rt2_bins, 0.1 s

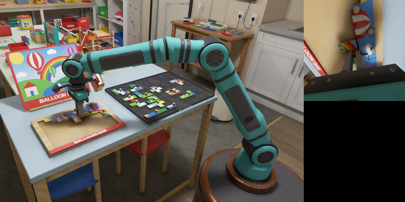R 286 860 826, 0 0 -100, 93 38 0, 11. Camera -649 838 1422, 82 -28 -50, -29 -96 6

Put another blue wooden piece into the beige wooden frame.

0 128 128 127 128 127 129 255
